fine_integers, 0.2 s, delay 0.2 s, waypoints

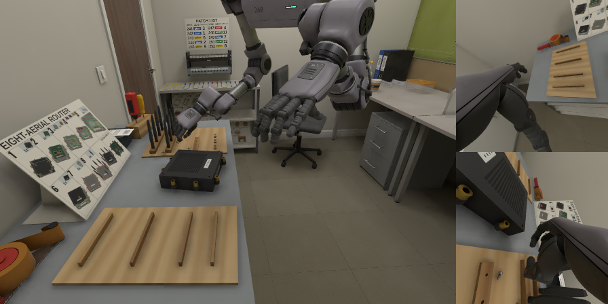R 313 -296 936, 22 -44 -87, 97 19 14, 10, tips 15 29 108, 22 64 109, 5 44 74, -11 40 66, -27 38 59. L 470 279 1171, 0 0 -100, -96 26 0, 96, tips 15 37 107, 29 -132 104, 5 -133 105, -19 -133 101, -45 -125 82. Base. Camera 893 470 1366, -67 -58 -47, -64 77 -3
31319,-29574,93598,17192,20200,-2788,994,1537,2878,10796,2241,6370,10929,500,4374,7401,-1129,3996,6616,-2706,3767,5943,46963,27915,117082,-19070,24955,16,9600,1492,3747,10688,2905,-13236,10441,500,-13348,10522,-1893,-13259,10140,-4499,-12512,8160,0,0,0

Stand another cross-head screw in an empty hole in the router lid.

28834,-29950,91869,19129,22881,-1155,987,1609,2910,10802,2272,6344,10928,500,4389,7364,-1151,4008,6579,-2736,3773,5915,46920,27919,117129,-19017,25014,-9,9600,1499,3754,10683,2950,-13232,10389,500,-13389,10484,-1906,-13306,10132,-4530,-12521,8155,-12,-7,1
